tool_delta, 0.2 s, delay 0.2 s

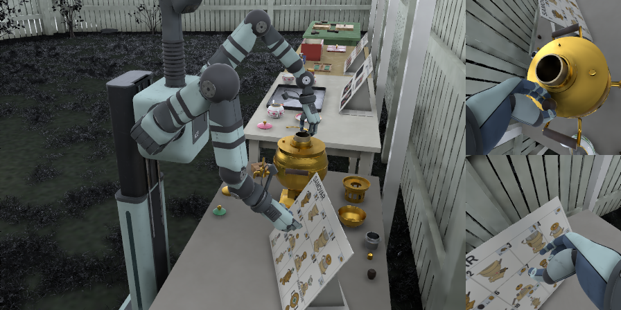R 173 680 980, 54 58 61, 51 35 -79, 20, tips 12 17 104, 13 62 105, 5 37 62, -8 33 56. L 279 635 1509, -20 94 28, -55 -34 76, 20, tips 11 -23 104, 21 -56 105, 4 -56 105, -8 -36 47. Base. Camera 1611, 0 44 90, 100 0 0

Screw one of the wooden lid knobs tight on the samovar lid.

R500500500500500500499t500500500i500500500m500500499r500500500 L501501501499500500504t501502500i500498500m500498500r500500500 B500500500
